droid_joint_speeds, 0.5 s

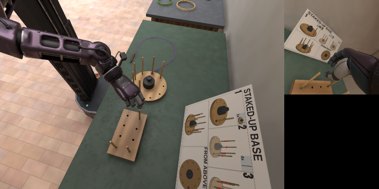R joints 68 84 -95 103 15 -51 98, 480 -491 210, 26 -20 -94, 74 -58 33, 21, tips 13 22 105, 20 56 106, 5 55 106, -8 34 55, -18 33 50. Torso joints 778. Base. Camera 518 -707 628, -5 51 -86, 99 11 1

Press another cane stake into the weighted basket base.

[-0.04, -0.03, -0.01, -0.03, -0.05, 0.02, 0.06, 0.77, 0.000, 0.000, 0.000, 0.000, 0.002, 0.001, 0.000, 0.002, 0.001, 0.000, 0.000, 0.000, 0.000, 0.000, 0.000, 0.000, 0.000, 0.000, 0.000]
